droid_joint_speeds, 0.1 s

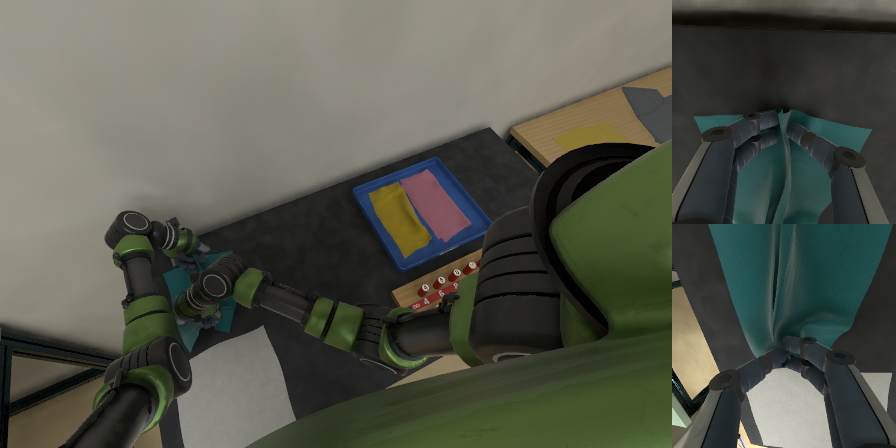R joints -43 8 89 39 -60 129, 406 196 53, 1 22 -97, -6 -97 -22, 0, tips 0 -5 143, 12 6 145, -12 6 145. L joints 3 23 66 39 -94 84, 601 182 16, 0 1 -100, -7 -100 -1, 7, tips 0 11 143, 12 -14 145, -12 -13 145. Torso joints 732. Base. Camera 94 -28 861, 45 -22 -86, -43 -90 0

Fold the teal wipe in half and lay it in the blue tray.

[0.00, 0.00, 0.00, 0.00, 0.00, 0.00, 1.00, 0.000, 0.000, 0.000, 0.000, 0.000, 0.000, 0.000, 0.000, 0.000, 0.00, 0.00, 0.00, 0.00, 0.00, 0.00, 1.00, 0.000, -0.043, -0.018, 0.000, 0.039, -0.010, 0.000, 0.032, -0.008, 0.000, 0.000, 0.000, 0.00]
